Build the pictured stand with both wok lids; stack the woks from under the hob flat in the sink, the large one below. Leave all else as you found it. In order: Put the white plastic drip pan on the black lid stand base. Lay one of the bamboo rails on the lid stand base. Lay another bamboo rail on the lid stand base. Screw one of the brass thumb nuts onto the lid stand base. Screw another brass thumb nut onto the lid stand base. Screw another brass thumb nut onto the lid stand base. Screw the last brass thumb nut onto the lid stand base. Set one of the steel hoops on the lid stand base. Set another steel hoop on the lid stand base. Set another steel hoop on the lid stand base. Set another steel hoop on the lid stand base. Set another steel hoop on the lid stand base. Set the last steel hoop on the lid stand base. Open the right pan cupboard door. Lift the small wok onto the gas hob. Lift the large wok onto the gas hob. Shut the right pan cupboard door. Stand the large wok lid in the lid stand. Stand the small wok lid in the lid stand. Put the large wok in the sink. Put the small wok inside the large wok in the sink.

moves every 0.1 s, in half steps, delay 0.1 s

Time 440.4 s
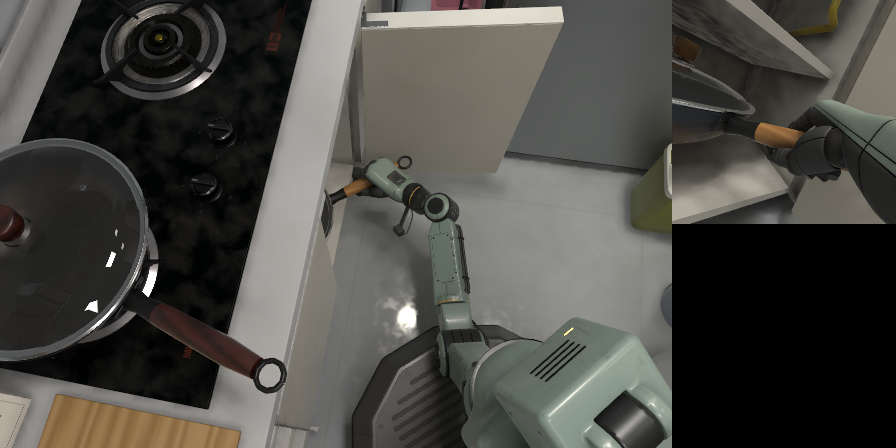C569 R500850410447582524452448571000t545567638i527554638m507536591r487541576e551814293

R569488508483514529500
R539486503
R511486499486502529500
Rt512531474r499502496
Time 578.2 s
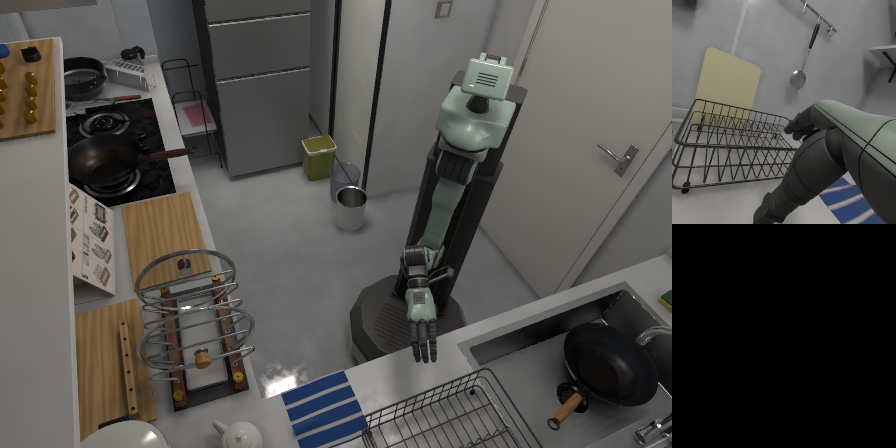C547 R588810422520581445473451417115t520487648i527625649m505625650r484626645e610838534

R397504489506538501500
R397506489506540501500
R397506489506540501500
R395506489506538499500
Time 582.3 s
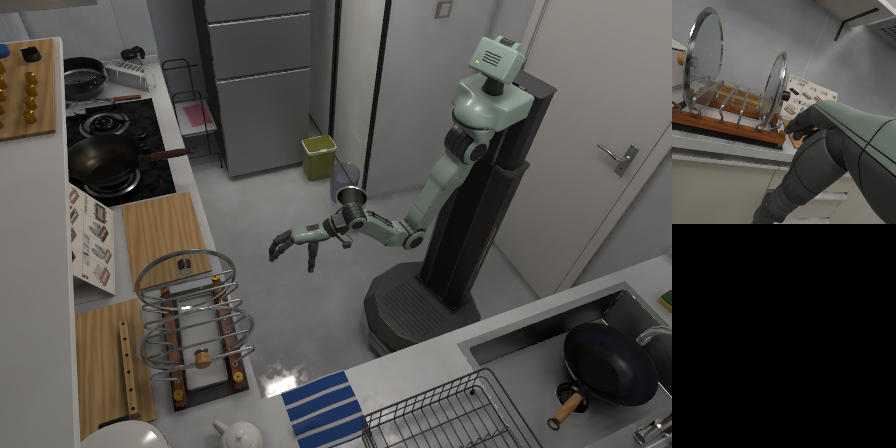C547 R484813496462588471408462503115t520487648i527625649m505625650r484626645e590831549

R496502502 B534498463
R496502502 B541497458
B547497453
R498502502 B553496450
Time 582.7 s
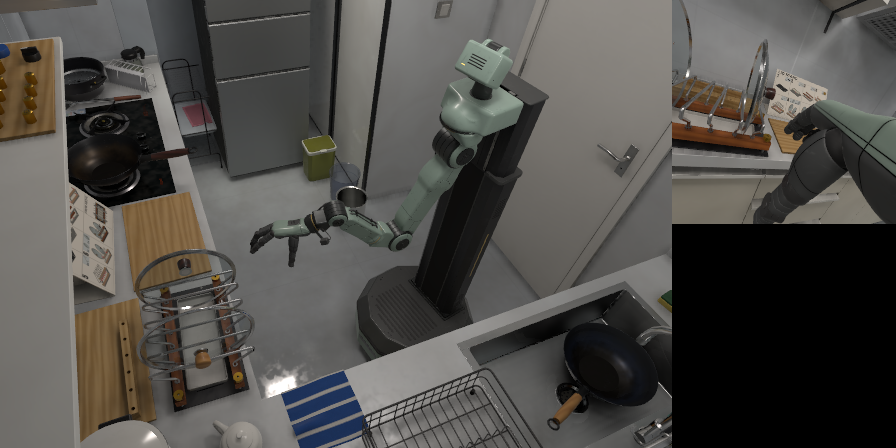C547 R464813505460588475408462512115t520487648i527625649m505625650r484626645e576831547

B557496447
B559496446
B560496446
B560496446
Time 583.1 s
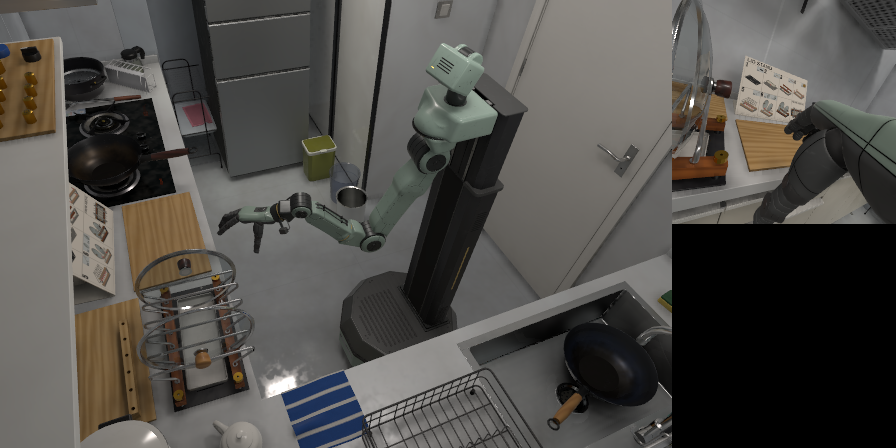C547 R433814522456588482412462527115t520487648i527625649m505625650r484626645e551831545

B558496447
B554497451
B549497457
B543498461
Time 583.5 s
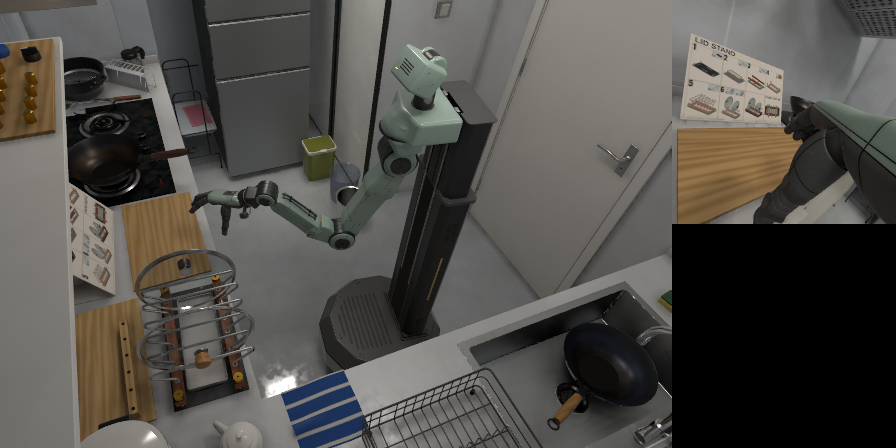C547 R404814544454588489417462542115t520487648i527625649m505625650r484626645e524831547

B536498467
R502498498 B528498475
B520499483
R502496496 B510499493
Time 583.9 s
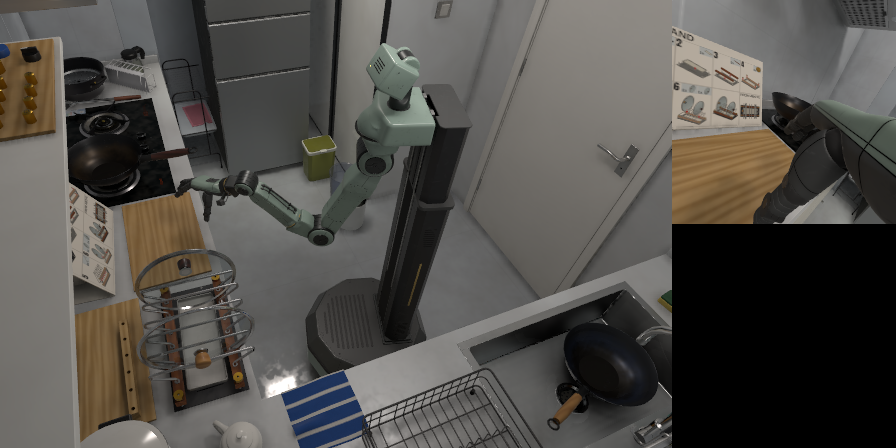C547 R388814561453588494422462551115t520487648i527625649m505625650r484626645e507831550

hold
hold
hold
hold
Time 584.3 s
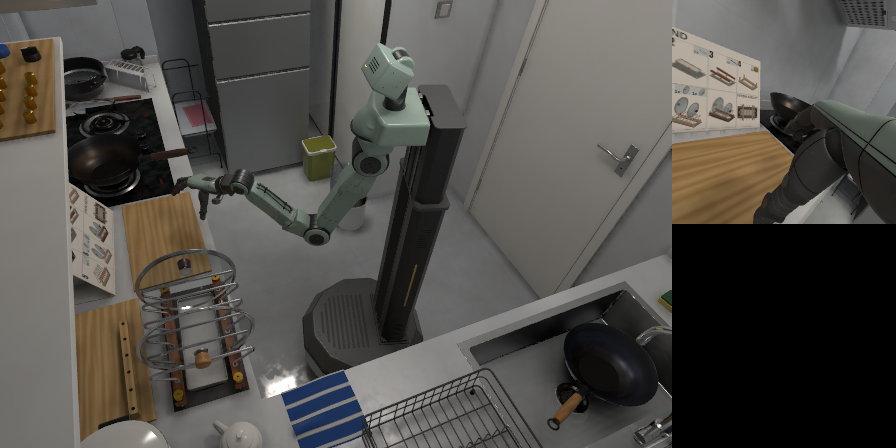C547 R386813561453588495423462551115t520487648i527625649m505625650r484626645e505831550

hold
hold
R502500500
hold
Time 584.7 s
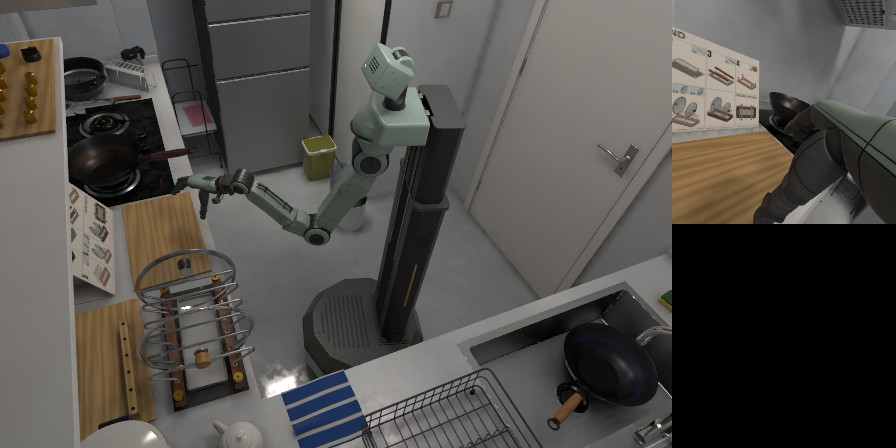C547 R386814562453588495423462551115t520487648i527625649m505625650r484626645e505831550

hold
hold
Rt518507501i501495501m500485501r500490502 B500500500
Rt518517502i501494501r500487502
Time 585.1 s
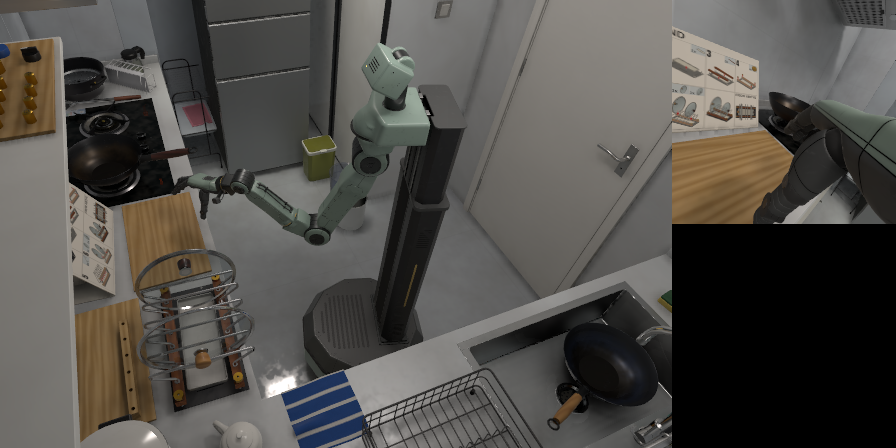C547 R386814562453588495423462551115t520487648i527625649m505625650r484626645e505831550

Rt517520502i500494501m500485500r500488502
Rt511521500i500493501m500489499r500492500
Rt508519499i500493501r500494499
Rt508515498i500494501m500496500r500495499
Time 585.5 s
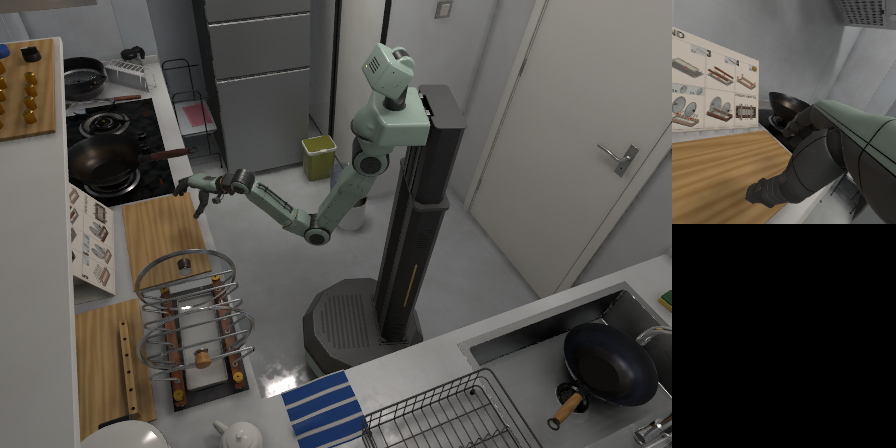C547 R386814562453588495423462552086t541508650i528617650m505607650r484612647e505831550

Rt508509497i500495500r500495499
Rt508504498i500496500r500495499
Rt508502498i500497500
Rt508500498i500496499
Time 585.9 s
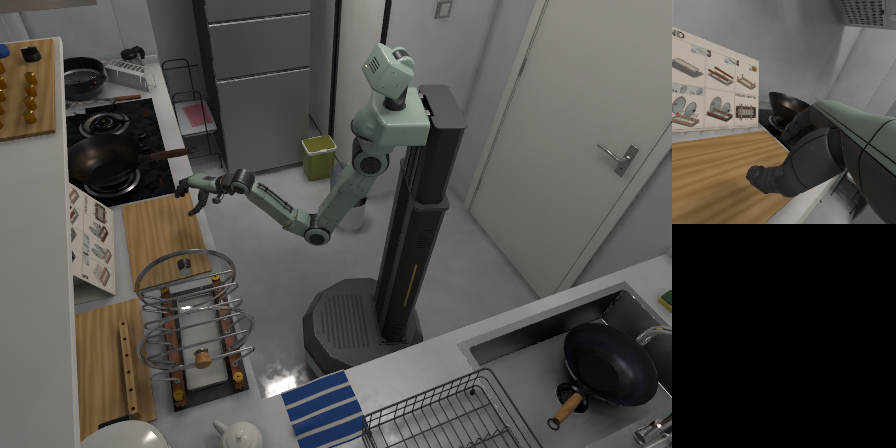C547 R386814562453588495423462552065t551523647i528609651m505603650r484605646e505831550

Rt508500498
Rt508500498i500496499
Rt506500498
hold
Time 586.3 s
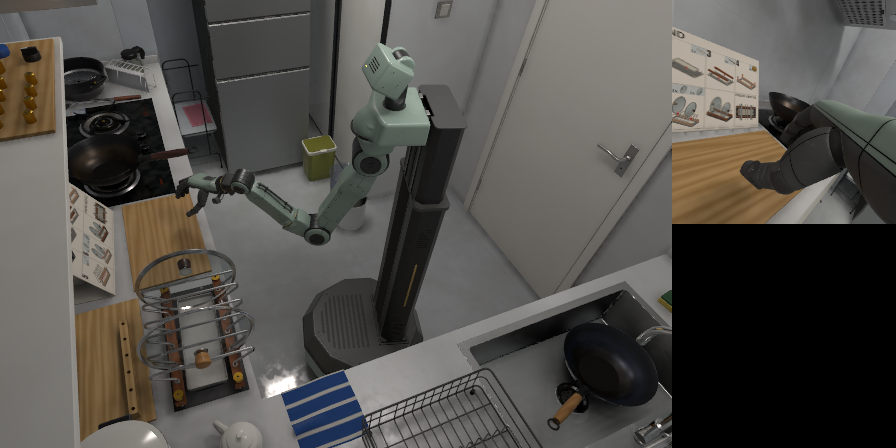C547 R386814562453588495423462551062t561523645i528605650m505603650r484604646e505831550

hold
R502498500
hold
hold
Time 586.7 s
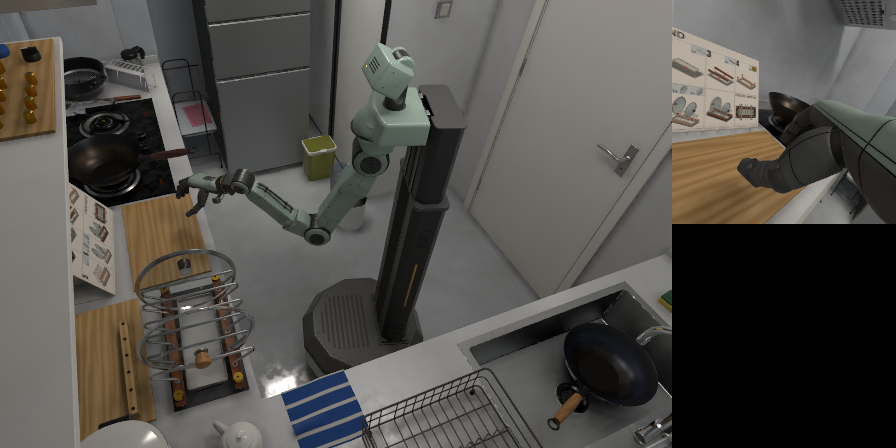C547 R386814562453588495423462551062t565523643i528604650m505603650r484604646e505831550

hold
R484496522500508500500
R465492549498514500500
R453490565498520500500
R446490575498524500500
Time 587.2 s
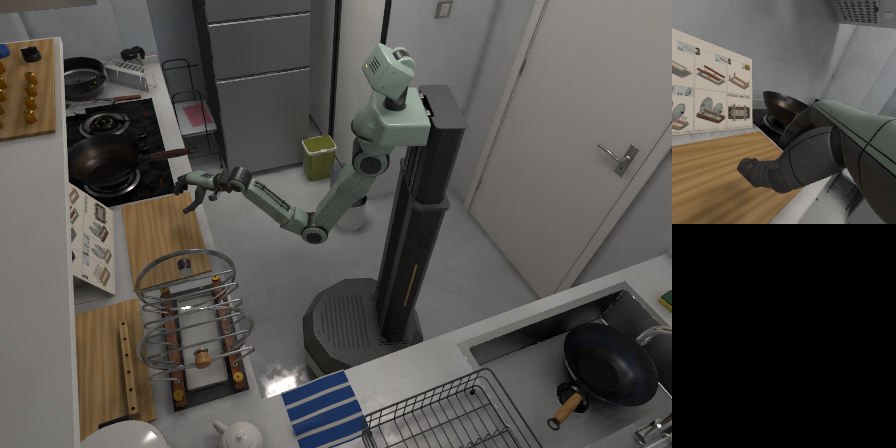C547 R383813567453588497426462556062t565523643i528604650m505603650r484604646e501829552

R444488576498524500500
R444486576500524500500
R445486579500524500500
R445486579498522500500
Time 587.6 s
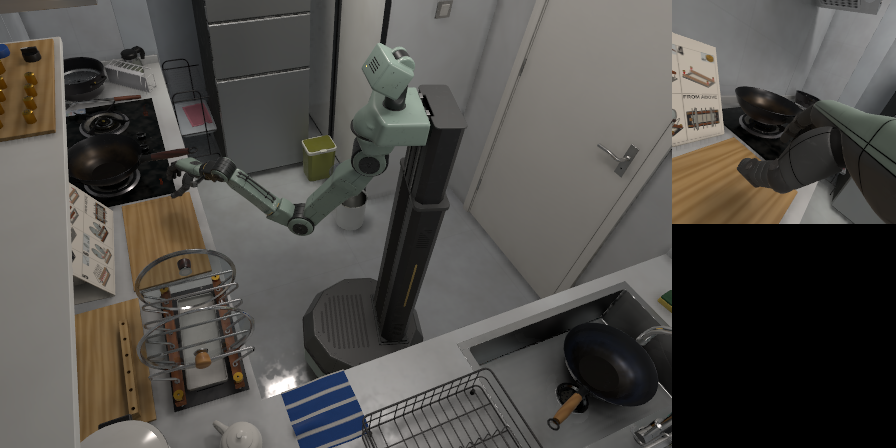C547 R370810584453588504437464569062t565523643i528604650m505603650r484604646e489822556

R445484581498522502500
R445484581498522502500
R445486579498522502500
R445486579500522502500
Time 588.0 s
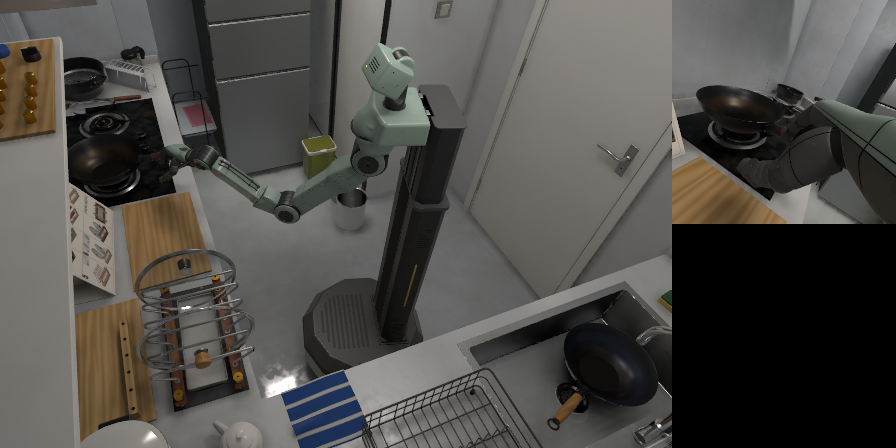C547 R358807602455589509449466579062t565523643i528604650m505603650r484604646e476811562

R445486579500520502500
R447486577498520504500
R456488570498518504500
R466492557498512504500
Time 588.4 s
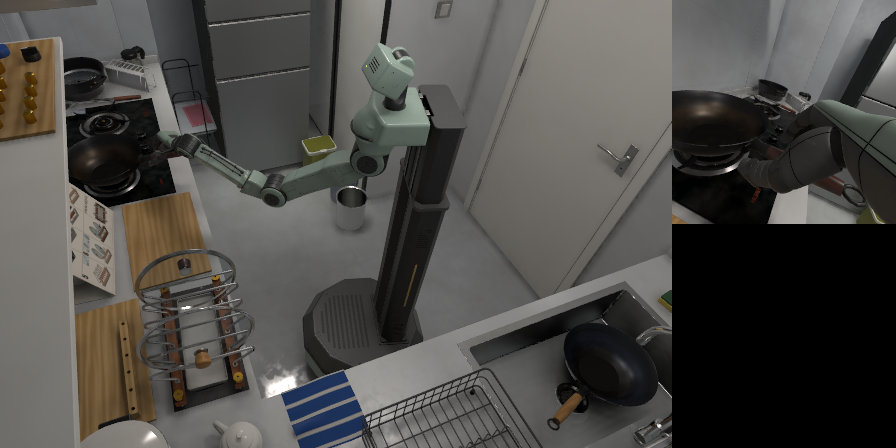C547 R346805619456589514462467587062t565523643i528604650m505603650r484604646e464797568

R480496532
R495498510500504502500
hold
R500500498502500500500
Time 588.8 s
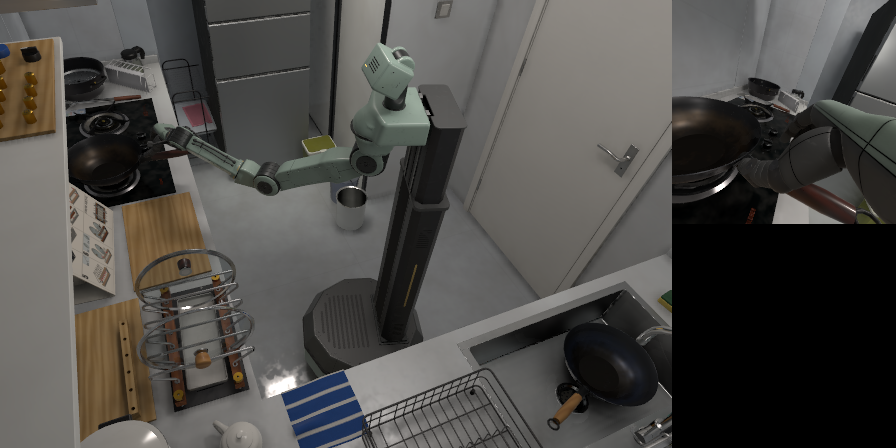C547 R341803628456588516468468589062t565523643i528604650m505603650r484604646e460789572

hold
R498504500
R498522504498498498500
R497544508497498494500
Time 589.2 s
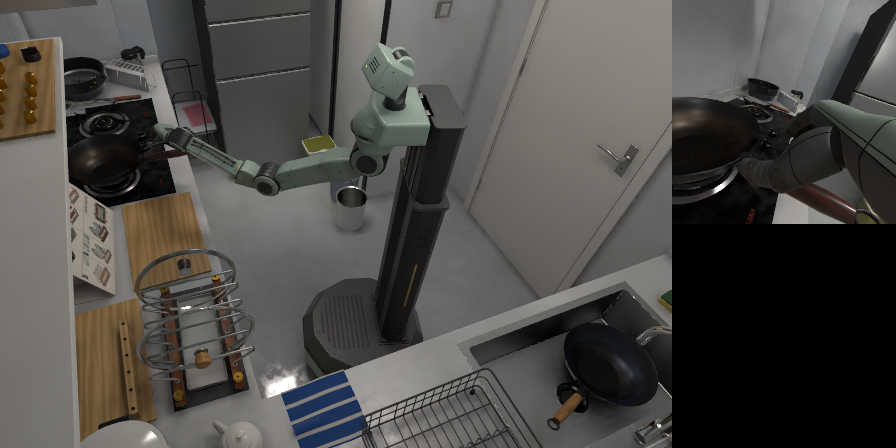C547 R341804627456588516468467589062t565523643i528604650m505603650r484604646e460789571

R501554512
R502554514
R504554515
R504550515
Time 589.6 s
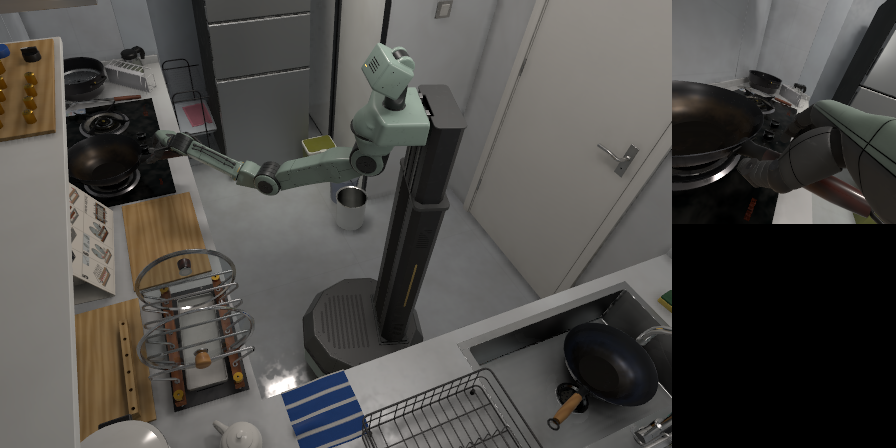C547 R341815630458590515467470589062t565523643i528604650m505603650r484604646e460789573

R505542513
R505536511
R505530511
R503528508
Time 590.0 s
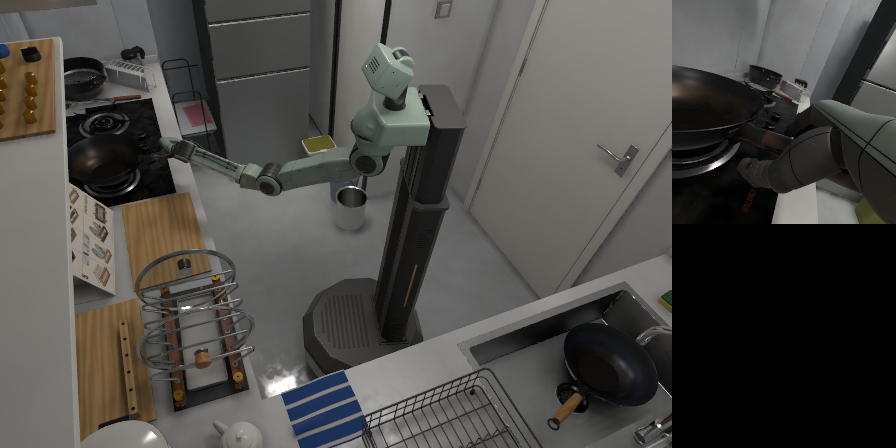C547 R342824633458590515466470589062t565523643i528604650m505603650r484604646e462791574

R502516504
hold
hold
Rt500502500i500492500m500492500r500491500
R500500500t497517502i500489501m499491502r498489501
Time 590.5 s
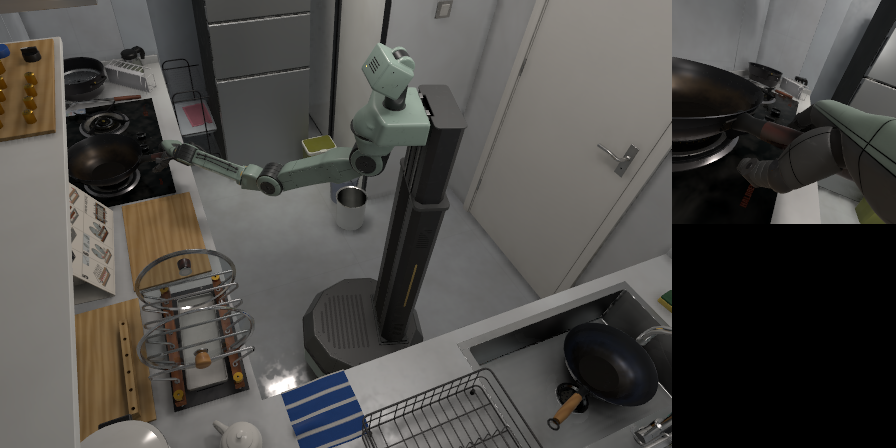C547 R342828634458590515466470589062t565523643i528604650m505603650r484604646e462791574

Rt495528497i500490501m498492502r497489501
Rt494532492i500490500m499492501r498489500
Rt494532489i500489500m500490500r500489499
Rt494529487i500489499m501489499r501489499
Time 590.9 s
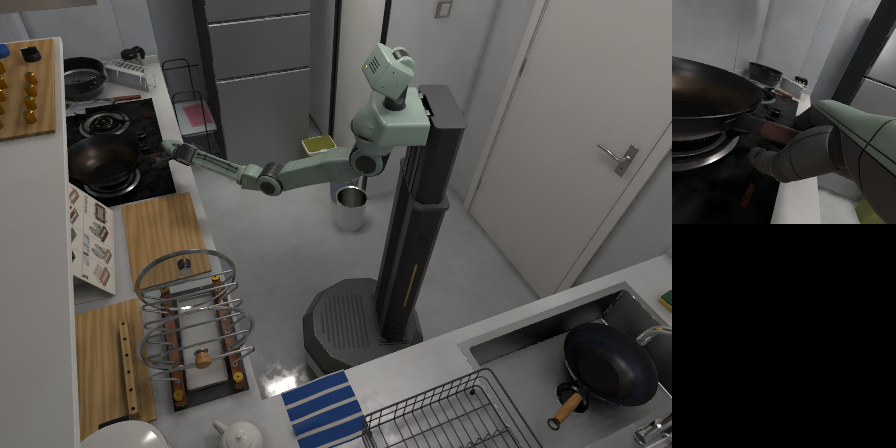C547 R342828634458590515466470589025t560548641i528591651m504593652r481591646e462791574

Rt495525487m500489499r501490499
Rt494527483m500489499r501490499
Rt493526480m500489498r501490499
Rt493526477m501489497r501490498
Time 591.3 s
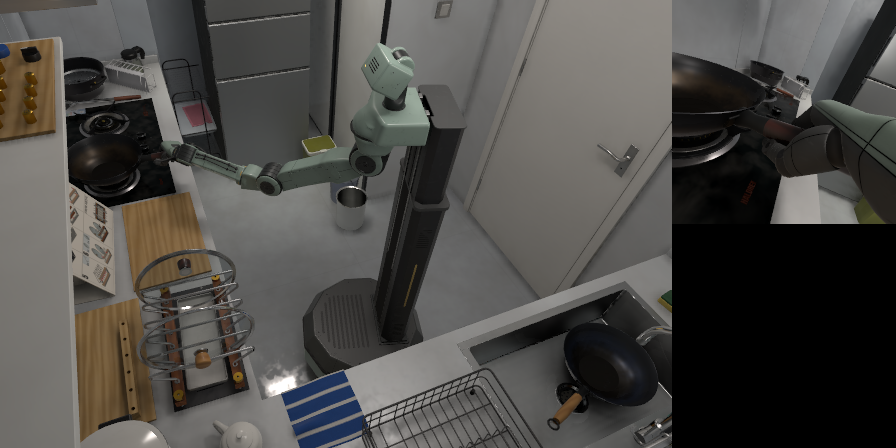C547 R342829633460590514465470589000t553568635i528581650m504579651r483577645e462791574

Rt494525477m501489497r501490498
Rt495523480m501490497r501490497
Rt496521481i499499500m501492497
Rt497521481i499497500
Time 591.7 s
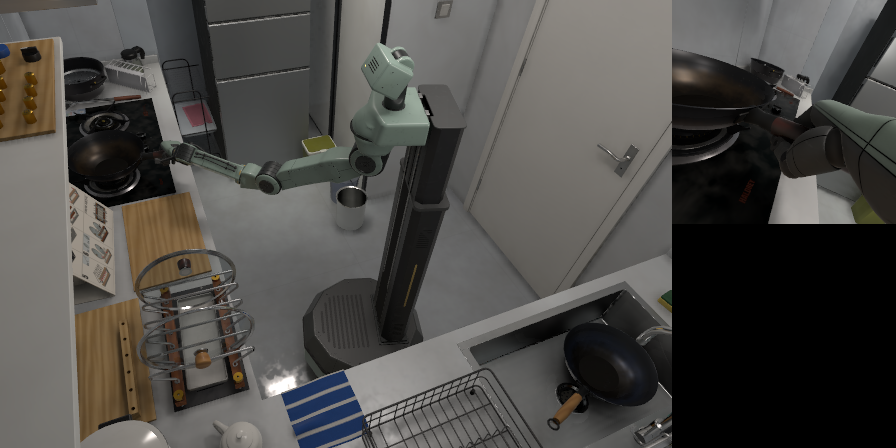C547 R342829634462591514465471589000t545575631i527582650m505565647r484564643e461790575

R502490500t497520481i500495500m500498499
R502488502t498520481i501493500
R500486502t498520481i501492500
R500488500
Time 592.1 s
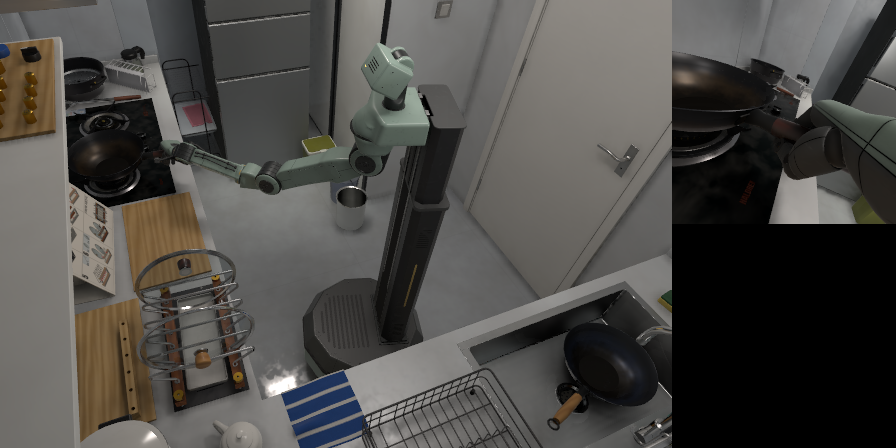C547 R342829634461591514465471589000t540576632i527582650m506561645r484561641e461790575

hold
Rt506520480i500497499
Ri501498499
Rt504505497i501491498m501490493r502489493
